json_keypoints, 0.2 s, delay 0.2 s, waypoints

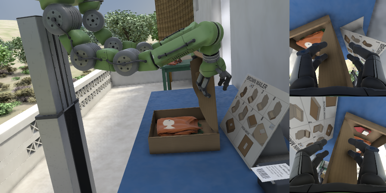R 645 -173 277, 11 44 -89, -93 -28 -25, 53, tips 18 -35 146, 18 35 146, -18 36 147, -18 -35 147. L 645 193 277, 10 -45 -89, 93 -28 25, 54, tips 19 35 146, 18 -35 147, -18 -36 146, -18 35 147. Base. Camera 500 -1163 544, -14 95 -26, 99 11 -12
{"right": {"points": [632.1, -226.6, 384.0, 678.9, -163.0, 286.4, 610.7, -183.5, 268.1], "thumb": [18.0, -34.7, 146.2], "index": [18.4, 34.8, 146.4], "middle": [-18.4, 36.5, 146.9], "ring": [-18.4, -34.6, 146.8]}, "left": {"points": [632.4, 247.0, 383.4, 679.2, 182.8, 286.0, 610.3, 203.6, 267.6], "thumb": [18.6, 35.3, 146.3], "index": [18.4, -34.9, 146.5], "middle": [-18.4, -36.5, 146.3], "ring": [-18.4, 34.8, 147.0]}, "base": [0.0, 0.0, 0.000]}

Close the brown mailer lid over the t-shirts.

{"right": {"points": [631.8, -226.0, 384.0, 678.8, -162.2, 286.6, 610.4, -182.4, 268.3], "thumb": [18.0, -34.9, 146.2], "index": [18.4, 35.1, 146.4], "middle": [-18.4, 31.8, 146.5], "ring": [-18.4, -34.8, 146.8]}, "left": {"points": [632.5, 245.7, 383.6, 679.4, 181.4, 286.4, 610.7, 201.7, 268.0], "index": [18.4, -35.2, 146.5], "middle": [-18.4, -33.1, 146.6], "ring": [-18.4, 35.0, 147.0]}, "base": [0.1, 0.2, 0.000]}
